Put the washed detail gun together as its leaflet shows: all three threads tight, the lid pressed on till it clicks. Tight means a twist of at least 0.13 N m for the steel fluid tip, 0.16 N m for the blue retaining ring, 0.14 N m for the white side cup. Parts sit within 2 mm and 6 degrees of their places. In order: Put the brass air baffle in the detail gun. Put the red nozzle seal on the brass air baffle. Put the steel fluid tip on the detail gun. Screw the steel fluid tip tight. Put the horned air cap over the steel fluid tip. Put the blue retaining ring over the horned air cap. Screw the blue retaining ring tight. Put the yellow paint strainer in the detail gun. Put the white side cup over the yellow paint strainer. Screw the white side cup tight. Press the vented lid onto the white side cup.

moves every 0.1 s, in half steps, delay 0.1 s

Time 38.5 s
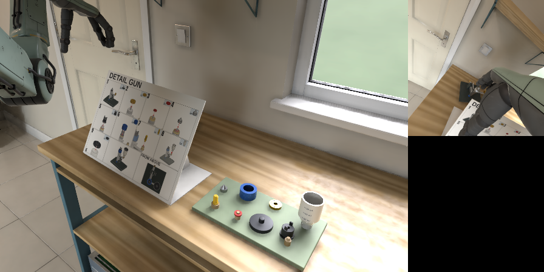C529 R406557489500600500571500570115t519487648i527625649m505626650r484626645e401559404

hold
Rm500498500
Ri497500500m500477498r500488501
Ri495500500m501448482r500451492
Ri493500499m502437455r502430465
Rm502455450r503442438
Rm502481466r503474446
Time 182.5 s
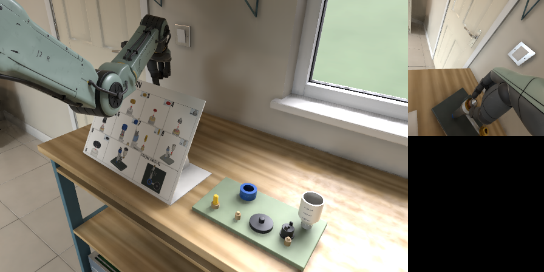C529 R457598513500600503499497600010t513535648i528575650m508553591r487548581e441563400

Rt507503500i493502500r500500499
Rt504507500i496497500r500500499
Rt502505500
Rt501499500i500495500
Rt501504499i500498499m500500499
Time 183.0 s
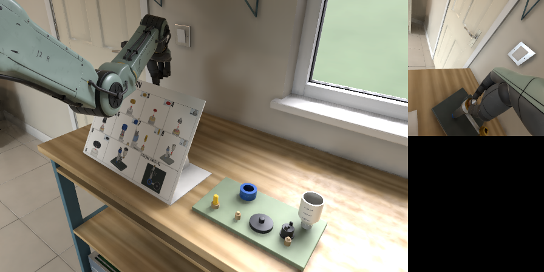C529 R457598513500600504499496600007t519537649i521574651m508552590r487548580e441563400

Rt501510497i501492497m500500497r500500498
Rt502517496i502488496m500499496r500500496
Rt502519495i502486496m500500496
Rm500500496r500500496
Rt502517495m500500496r500500497
Ri503485495m500500496r500500497
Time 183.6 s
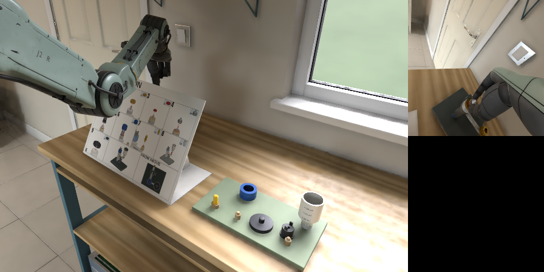C529 R457598513500600503499497600005t519539649i521573650m508552584r487548575e441563400

Rm500500496r500501497
hold
Rm500500496r500501497
hold
Rm500501497r500501497
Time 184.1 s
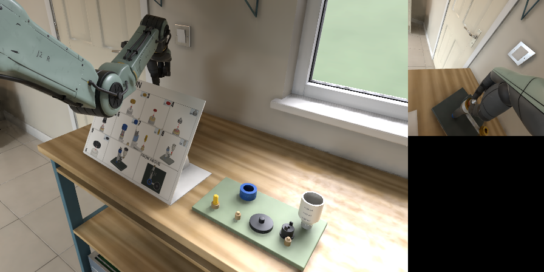C529 R457598513500600503499497600005t519539649i522573650m508553578r487550570e441563400

hold
hold
Rm500501499r500501499
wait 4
Rt502512496i502488496m500500501r500500501
Rt500499500i501502500m500500502r500499502
Rt499496500i501505500m500500503r500499503
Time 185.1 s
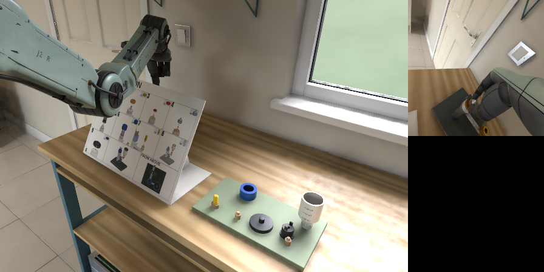C529 R457598513500600503499497600007t519538649i522573650m508554577r487551568e441563400

Rt495497500i505503500m500500503r500499503
Rt489502500i509499500m500500503
Rt486506500i512494500r500500502
Rt489508500i510493500m500500502r500500502
Rt498509499i503492499
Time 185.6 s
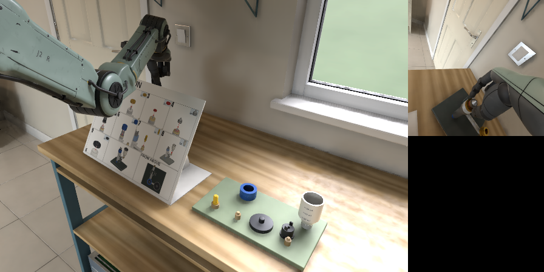C529 R457598513500600503499497600005t506539649i534573650m508554580r487550572e441563401

Rt507512499i496488497m500500502r500500501
Rt513514498i492485495r500500501
Rt514509500i494490497
Rt514508499i495491497
Rr500500501
Rt514510498i495491496m500500501
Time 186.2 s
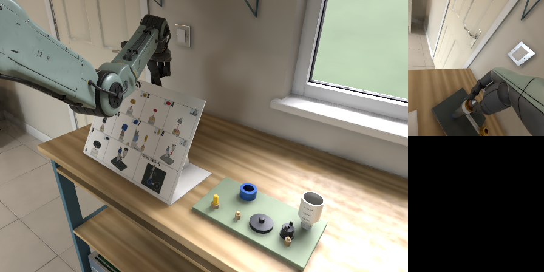C529 R457598513500600504499496600000t507545649i533566650m508554583r487550574e441563400

Rt515510497i495490495
Rt515511497i495490495
Rt516512497i495489495
Rt517513496
hold
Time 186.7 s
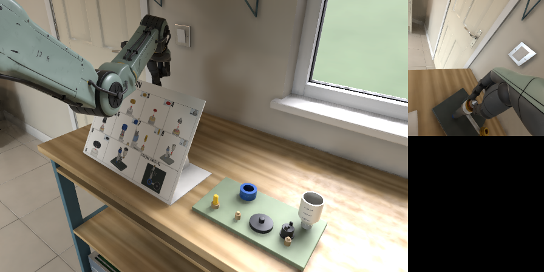C529 R457598513500600504498496600000t509543648i526570650m508554583r487550574e441563401

Rt507496501i499502500
R495498496t505494501i500505500
Rt505493501i501506500
Rt500497500i503503500
Rt494501500i507499500
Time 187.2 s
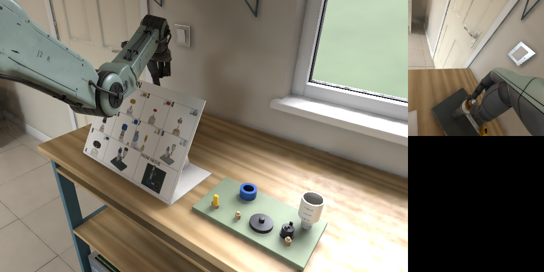C529 R457598513500600504498496600009t515537649i525575650m508554583r487550574e441563400

Rt489505500i509495500
Rt490507500i509493500
Rt495508500i504493500
Rt505510499i498490498
Rt512514499i493486496
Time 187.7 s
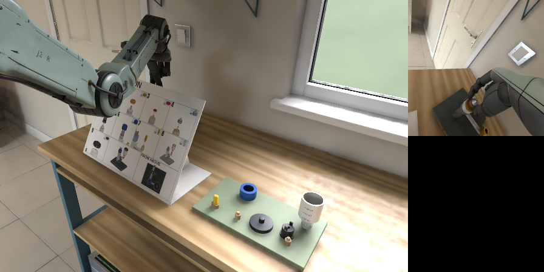C529 R457598513500600503499497600001t503542649i537570650m508554583r487550574e441563400

Rt513514498i493486495
Rt514508500i495491497
Rt513508499
Rt514508499
Rt513509498i495491496
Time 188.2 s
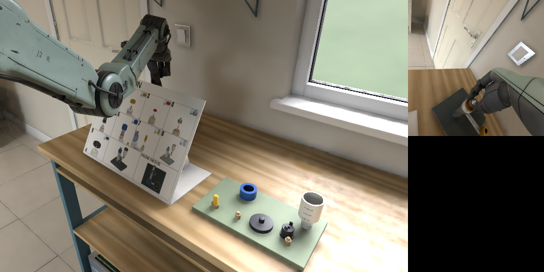C529 R457598513500600503499497600000t507545650i533566650m508554583r487550574e441563400

hold
Rt514510498
hold
Rt514511498
Ri497490496
Rt509510498i498491496
Rt503501500i500500499
Rt499495500i503505500
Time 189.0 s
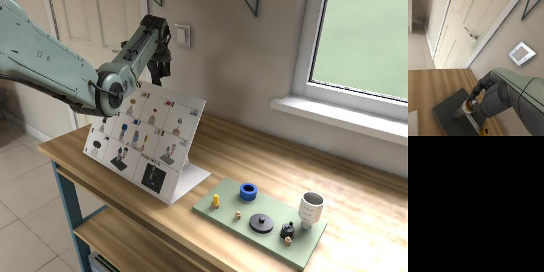C529 R457598513500600503498497600000t507544648i531568650m508554583r487550574e441563400

Rt501494500i502506500
Rt504494500i498506500
Rt508495500i493505500
Rt510496500i491504500
Rt499500500i501500500
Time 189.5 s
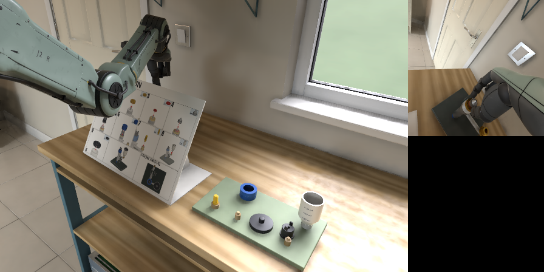C529 R457598513500600503499497600010t513536649i527576650m508554583r487550574e441563400

Rt499500500i500500501m500499503r500499502
Rt504499500i497501500m500499505r500498505
Rm499499505
R500492500t505498500i497502500
R500474500t502497500i497503500r500500501
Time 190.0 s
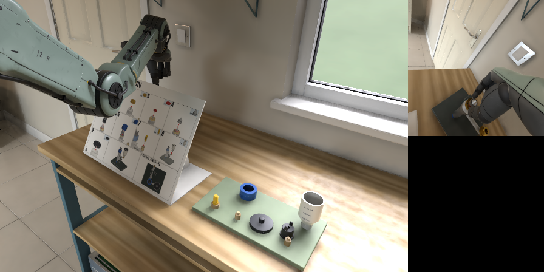C529 R457598513500600503499497600012t519535649i523578650m508553589r487548579e441563400

R502452493503504500500t500497500i497503500
R509432481511514502500t500495500i498505500
R518428464516522505500
R528436447516524505500
R537444435516524505500i499501500
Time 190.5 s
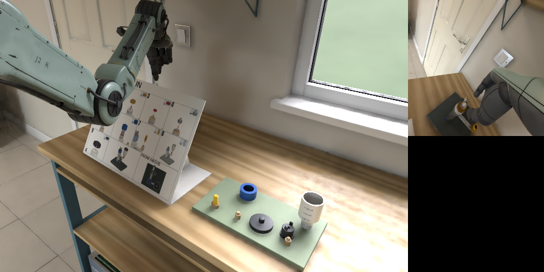C529 R460583508498599513511487599020t519529649i520583650m507553589r487548580e441567397

R545454427517526503500
R555462420518528501500
R561468418518530501500
R565474420518530501500
R568482424517530500500
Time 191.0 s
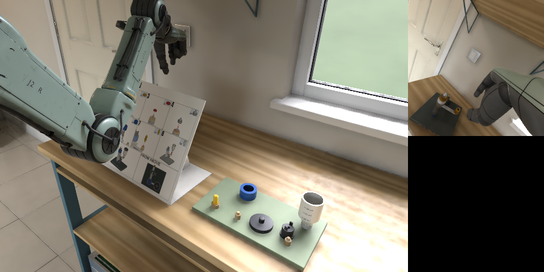C529 R474571488502595531536470588021t519529649i520584650m507553589r487548580e442580382

R571488428516532498500
R573492431516532498500
R574496432515532496500
R577498433516532495500
R577502436515532494500
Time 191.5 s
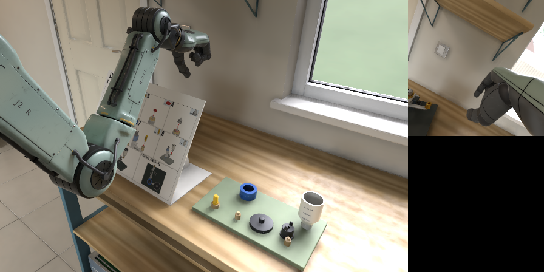C529 R496567467517588545560455566021t519529649i520584650m507553589r487548580e441590363

R577506436514534495500
R577510436512534493500
R577514436511534494500
R577518433511536494500
R575520430509536496500
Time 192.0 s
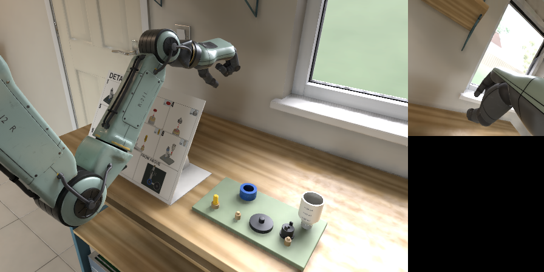C529 R516569451533581548574446541021t519529649i520584650m507553589r487548580e440594353

R572526426507536500500
R568530424507536502500
R564532422505536504500
R557534418505536506500
R548538417507536510500
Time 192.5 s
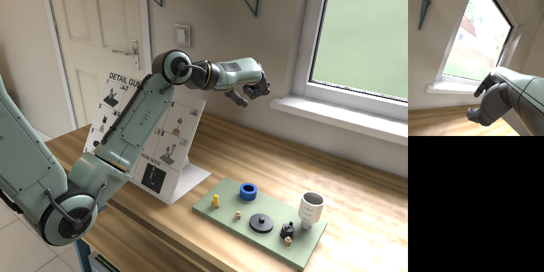C529 R536577427547579539584447508021t519529649i520584650m507553589r487548580e437597344

R541540415506536511500
R533544413507534512500
R526546414507534512500
R520548413508534514500
R513550413510534513500
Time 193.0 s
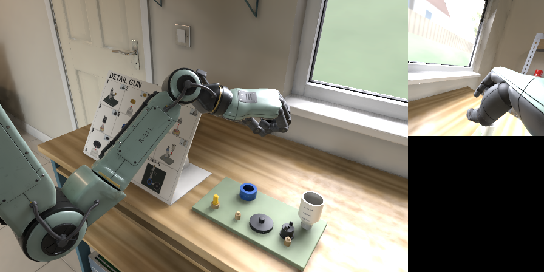C529 R544589403548582531587458476021t519529649i520584650m507553589r487548580e434598337

R507552415511532512500
R501556417512532513500
R498560417512532513500
R496564421514532512500
R495572426516530511500
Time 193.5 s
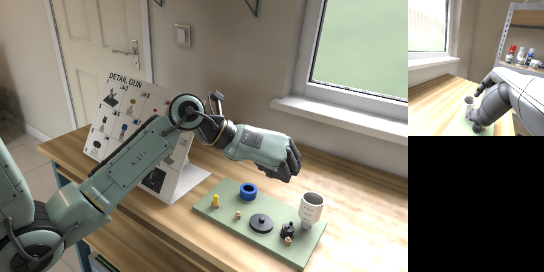C529 R545603382547584528581471449021t519529649i520584650m507553589r487548580e429600331

R496578438516530511500
R499580451516530511500
R503568473517530510500
R506550491516528508500
R507530500515524506500
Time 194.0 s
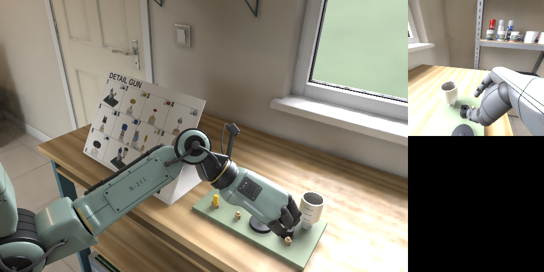C529 R545623369547583529565490425021t519529649i520584650m507553589r487548580e424600327

R506516501511518504500
R504506502505508504500
R501502502501502502500
hold
hold
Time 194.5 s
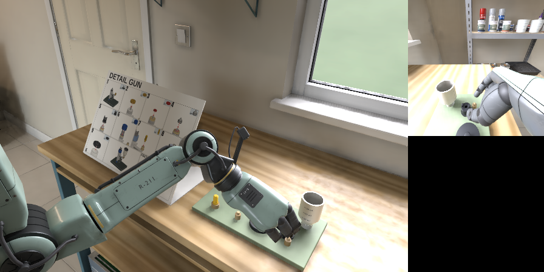C529 R546626369548582530557497418021t519529649i520584650m507553589r487548580e427600329

hold
R509514506500496500500
R518530511500494500500
R518532511
R516526511
R513524510
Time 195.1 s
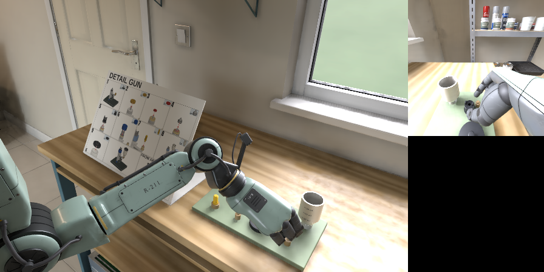C529 R549631371547583531559497419021t519529649i520584650m507553589r487548580e429600330

R512522509
R508512504
R503504500
hold
Rt500502500i500497500
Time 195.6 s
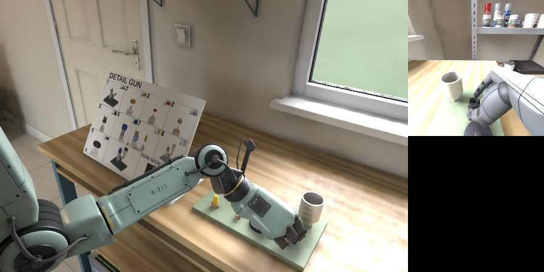C529 R551636373547582531559497419021t519529649i520584650m507553589r487548580e431599332

Rt500505500i501494500
Rt500505500i501494500
Rt500505500i501494500
Rt500501500
Rt500503499i500495499
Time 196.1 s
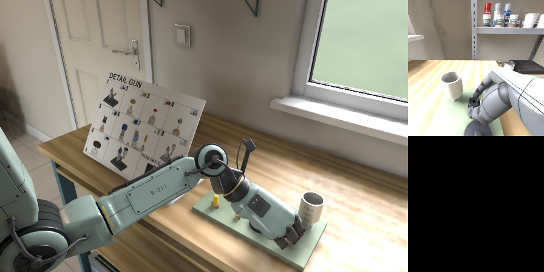C529 R551635373547582531559497419013t519533649i521578651m507553589r487548580e431599332

Rt501507498i501492497m500500497r500501497
Rt501511498i501490497m501500496r500500496
hold
Rt501511498m500500496r500500497
Rm500500496r500500497
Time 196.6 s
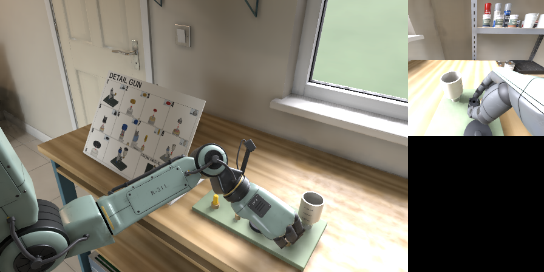C529 R551636373547582531559497419012t520534649i521577650m508553585r487548576e431599331

Ri501490497m500500496r500500497
Rm500500496r500501497
R500496500m500500496r500501497
R500482500
R498466501500498500500t501510497m500501497r500501497
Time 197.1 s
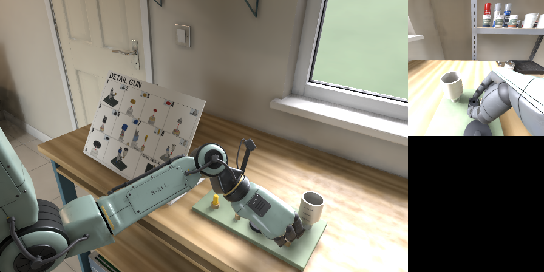C529 R551635373547583531559497419012t519534649i521576650m508553579r487550571e431599332

R500448507499494498500
R499436516496488498500
R497428540495482496500m500500499r500501499
R494426562494478495500
R490432577492476493500
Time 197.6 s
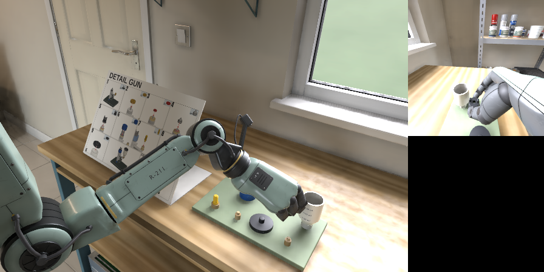C529 R550618379546582533567493426012t519534648i521576650m508554576r487551568e432599333

R485440584494474492500
R484444589494472492500
R481450589495472494500
R477452589497470492500
R475456591497470492500
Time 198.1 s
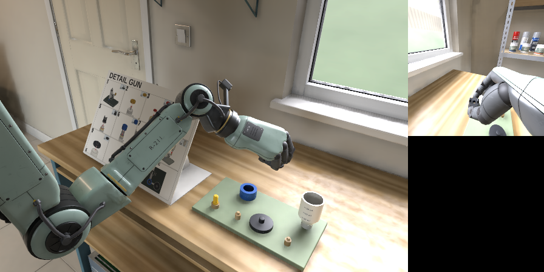C529 R545601406542582540584482449012t519534648i521576650m508554576r487551568e437597341

R473458592497470492500
R471460591497468492500
R467462589500466493500
R464464589500466493500
R462464590500466493500
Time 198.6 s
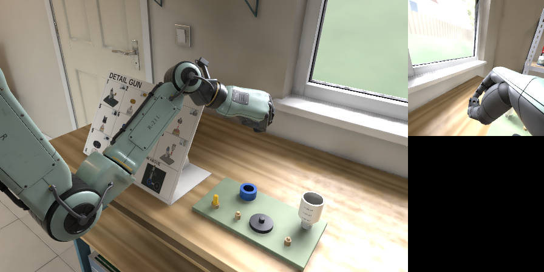C529 R536590432534580549594474476012t519534648i521576650m508554576r487551568e440595348

R459466590501466494500
R457470587502466496500
R456470585500466497500
R451470586502466499500
R449472585503466500500
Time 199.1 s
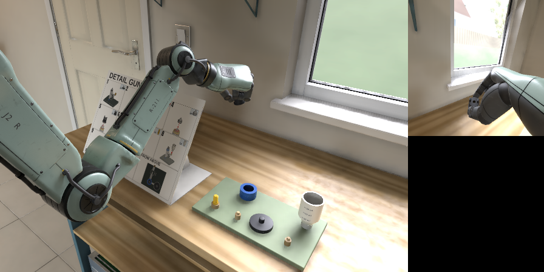C529 R523581457520579557595471507012t519534648i521576650m508554576r487551568e442592357

R447474584501466502500
R445476580501466504500
R439478580499466506500
R438478578498466507500
R434480576499466508500
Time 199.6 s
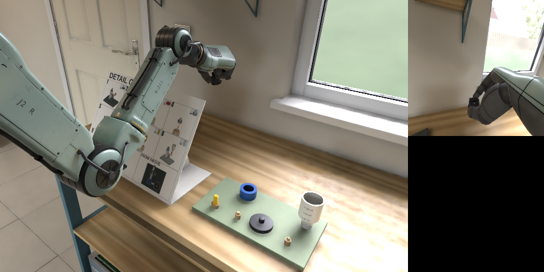C529 R506575480499580560589474537012t519534648i521576650m508554576r487551568e446586369

R432484576499468508500
R428490571496468508500
R424492569496468508500
R419496565496470508500
R416502562494470509500
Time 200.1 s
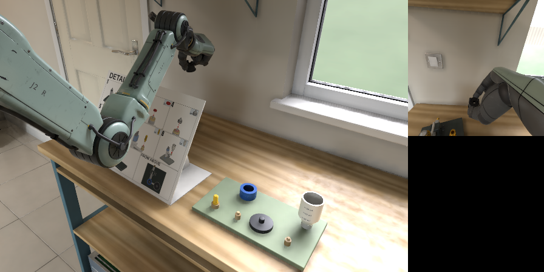C529 R487572497479581554577480560012t519534648i521576650m508554576r487551568e447580379

R414510556494470509500
R414518549493472508500
R418536541493474508500
R427550532493474508500
R453554520492474506500
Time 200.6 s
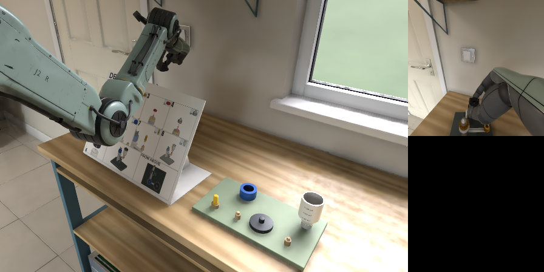C529 R461579512459583538557491582012t519534648i521576650m508554576r487551568e444573389

R478548511492476506500
R495536504495484506500
R502524499498490504500
R503512498498496501500
hold
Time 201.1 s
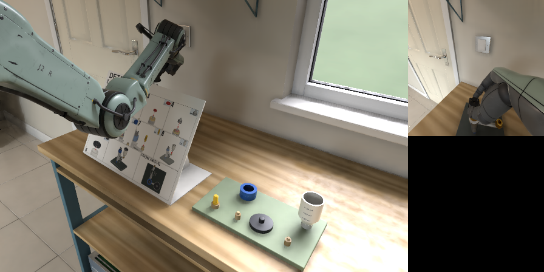C529 R458588513451583528545496589012t519534648i521576650m508554576r487551568e446571391

hold
hold
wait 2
R500502500500502500500
R499506498499504498500
R499510498499506498500
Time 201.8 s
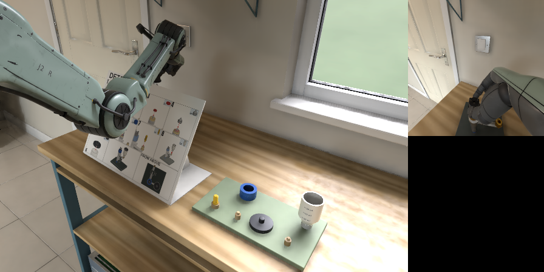C529 R458588513452583529546497589012t519534648i521576650m508554576r487551568e446571391

R500510500
R500510500
R500510500
R500510500
R500510500
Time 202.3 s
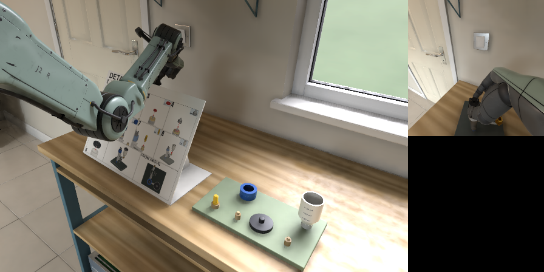C529 R458591513453583529548497587012t519534648i521576650m508554576r487551568e445572390

R500512500
R500512500
R500510500
R500510497
R500510497
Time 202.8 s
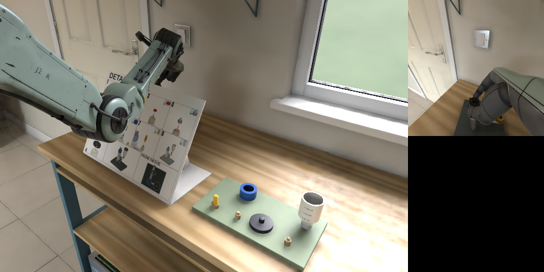C529 R458594513453583529548497588012t519534648i521576650m508554576r487551568e445573390

R500510500
R500508500
R500506500
hold
hold
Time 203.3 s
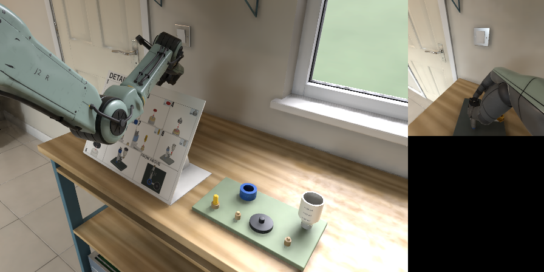C529 R458597513453583529548497587012t519534648i521576650m508554576r487551568e445573389

R500498500
hold
Rt500508498i501493498
Rt500503499i500497499
Rt500499500i500501500
hold
Rt501499500
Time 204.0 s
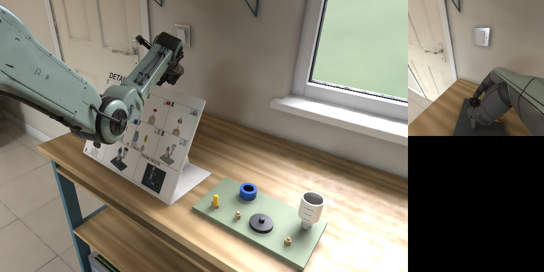C529 R458596513453583529548497587014t519533648i521577650m508554576r487551568e445573389

Ri500501500
Rt500497500i499502500
Rt500494500i499507500m500499503r500499503
Rt500495500m500498508r500499506
Rm500498509r500499506
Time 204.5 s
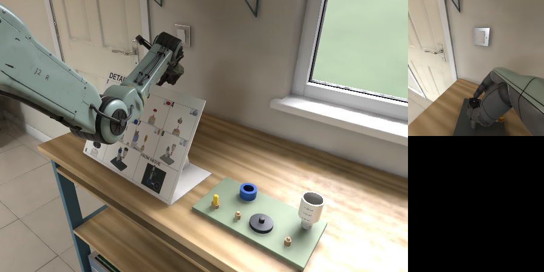C529 R458596513453583529548497587019t519529648i520581650m508554576r487551568e445573389

Rm500499508r500499507
Rm500501506r500499506
Rm500500503r500499504
Rm499501502r500499502
hold
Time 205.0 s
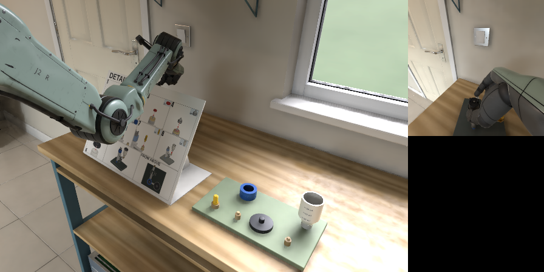C529 R458596513453583529548497587024t519526648i520586650m508552589r487548580e445573389

Rm500501501r500500501
Rm500500501
R500498500
R500482500
R500464497502500499500t500498500i500502500
R511446482508500491500t500495500i500505500
R524436465514502485500t500492500i500508500
R541440445517504483500t500493500i499507500
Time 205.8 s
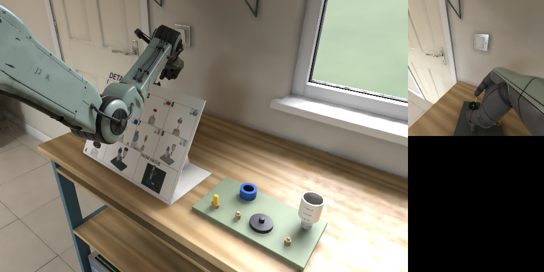C529 R460588510457584533548491587029t519523648i520589650m508552589r487549580e444575387

R559452432519504481500t500495500
R571468428516504481500i500502500
R579478429516506481500
R582488432515506479500
R584494435515506479500
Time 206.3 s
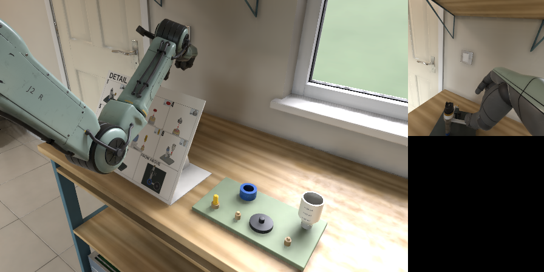C529 R476577494473584547549470582038t519517648i519595650m508552589r487549580e446583375

R588498437513508480500
R590502441513508480500
R589508442511508482500
R589514442510510483500
R586516441505512484500
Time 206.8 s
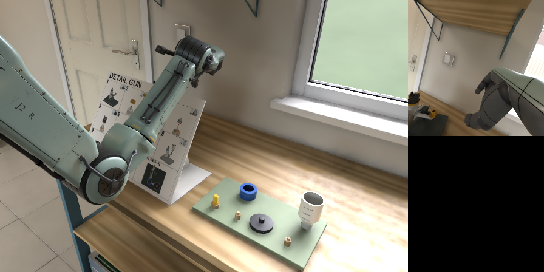C529 R501577477492581559547451573038t519517648i520595650m508552589r487549580e449589361

R584520438502512486500
R580524436499512488500
R574530432494512492500
R565534427489510496500
R556538421485510496500
